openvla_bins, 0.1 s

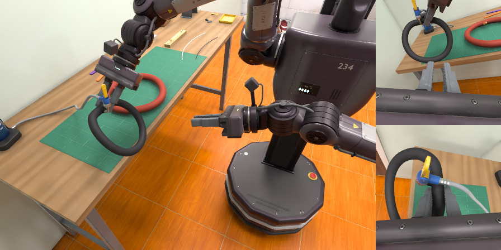R -227 -54 618, -45 88 11, -89 -46 5, 20. L 25 -11 599, -94 3 34, 31 -33 89, 16. Camera 564, -3 -70 -71

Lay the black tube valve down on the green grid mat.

119 131 131 131 143 131 0 137 128 125 128 128 128 36
